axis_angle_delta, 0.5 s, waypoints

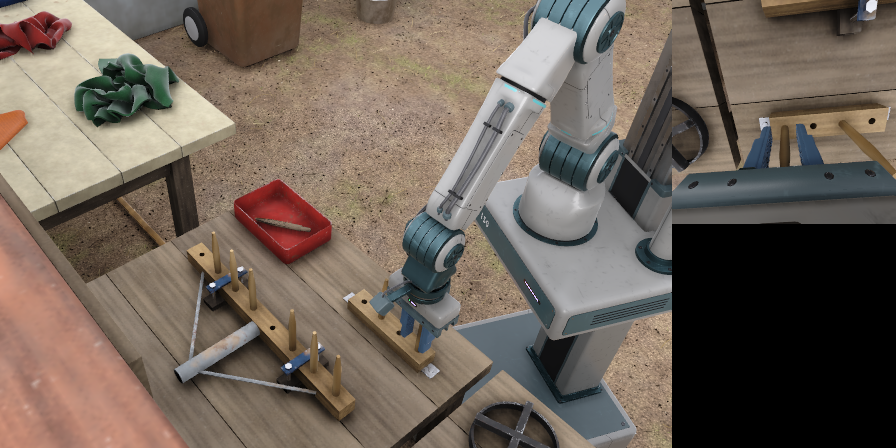R 437 203 73, -1 0 -100, 40 -92 -1, 30. Camera 785 788 963, -23 -68 -69, -96 29 4

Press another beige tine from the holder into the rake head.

position: -1.3 -0.6 -0.3; rotation: -0.43 0.89 0.15 0.3
